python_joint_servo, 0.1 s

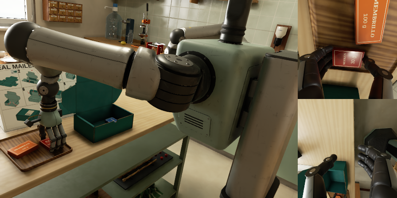R joints 123 55 -120 129 -74 5 -20, 454 -266 985, 15 0 -99, -99 -1 -15, 54, tips 0 -37 145, 23 35 147, 0 35 147, -23 35 147. L joints 101 35 -125 85 -63 11 -34, 583 266 845, 0 1 -100, 100 9 0, 75, tips 0 47 145, 23 -44 146, 0 -45 147, -23 -45 147. Torso joints 725. Base. Camera -193 650 1380, 58 -74 -35, -75 -65 12
right.servo_j([2.144, 0.963, -2.086, 2.251, -1.300, 0.082, -0.341])
right.gripper.move(0.054)
right.move_thumb(0.000, -0.037, 0.145)
right.move_index(0.023, 0.035, 0.147)
right.move_middle(0.000, 0.035, 0.147)
right.move_ring(-0.023, 0.035, 0.147)
left.servo_j([1.758, 0.604, -2.174, 1.488, -1.093, 0.190, -0.596])
left.gripper.move(0.075)
left.move_thumb(0.000, 0.047, 0.145)
left.move_index(0.023, -0.044, 0.146)
left.move_middle(0.000, -0.045, 0.147)
left.move_ring(-0.023, -0.045, 0.147)
torso.move(0.725)
base.move(0.000, 0.000, 0.000)

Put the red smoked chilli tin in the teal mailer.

right.servo_j([2.144, 0.964, -2.086, 2.253, -1.300, 0.081, -0.341])
right.move_index(0.023, 0.036, 0.147)
left.servo_j([1.791, 0.612, -2.162, 1.508, -1.123, 0.205, -0.591])
left.gripper.move(0.059)
left.move_thumb(0.000, 0.025, 0.142)
left.move_index(0.023, -0.029, 0.145)
left.move_middle(0.000, -0.029, 0.146)
left.move_ring(-0.023, -0.030, 0.146)
